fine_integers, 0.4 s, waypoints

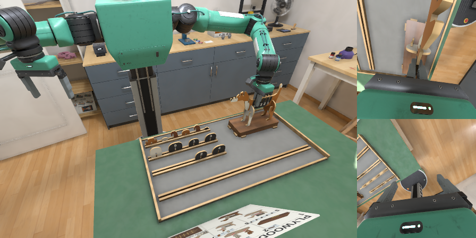R 427 -348 391, -1 0 -100, -39 -92 0, 110. L 462 484 167, 0 0 -100, -100 0 0, 6. Base. Camera 1040 -106 687, -74 23 -64, 32 95 -3
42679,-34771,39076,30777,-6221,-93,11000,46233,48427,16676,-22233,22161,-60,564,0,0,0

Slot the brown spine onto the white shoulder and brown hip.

42632,-34763,39096,30826,-6053,-56,11000,46233,48427,15676,-22276,22175,-60,0,2,-2,6
